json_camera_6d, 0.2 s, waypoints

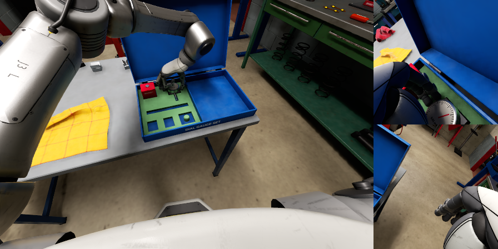R 424 -295 277, 0 59 81, -14 -80 58, 104, tips 9 -10 133, 25 112 135, 7 113 135, -11 113 131. L -64 -170 637, 0 57 82, 100 -2 2, 62, tips 12 -12 134, 26 -90 136, 7 -90 136, -11 -44 71. Base. Head -8 54. Camera 1270, 0 -59 -81
{"right": {"position": [0.424, -0.295, 0.277], "rotation": [-0.991, 0.110, -0.079, -0.136, -0.801, 0.582], "gripper": 0.104, "thumb": [0.009, -0.010, 0.133], "index": [0.025, 0.112, 0.135], "middle": [0.007, 0.113, 0.135], "ring": [-0.011, 0.113, 0.131]}, "left": {"position": [-0.064, -0.170, 0.637], "rotation": [-0.022, -0.821, 0.571, 1.000, -0.016, 0.016], "gripper": 0.062, "thumb": [0.012, -0.012, 0.134], "index": [0.026, -0.090, 0.136], "middle": [0.007, -0.090, 0.136], "ring": [-0.011, -0.044, 0.071]}, "base": [0.000, 0.000, 0.000], "head": [-0.136, 0.941]}

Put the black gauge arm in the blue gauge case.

{"right": {"position": [0.424, -0.295, 0.277], "rotation": [-0.991, 0.110, -0.079, -0.136, -0.801, 0.582], "gripper": 0.104, "thumb": [0.009, -0.010, 0.133], "index": [0.025, 0.112, 0.135], "middle": [0.007, 0.113, 0.135], "ring": [-0.011, 0.113, 0.131]}, "left": {"position": [-0.064, -0.171, 0.636], "rotation": [-0.022, -0.821, 0.571, 1.000, -0.016, 0.016], "gripper": 0.062, "thumb": [0.012, -0.012, 0.134], "index": [0.026, -0.090, 0.136], "middle": [0.007, -0.090, 0.136], "ring": [-0.011, -0.044, 0.070]}, "base": [0.000, 0.000, 0.000], "head": [-0.138, 0.939]}
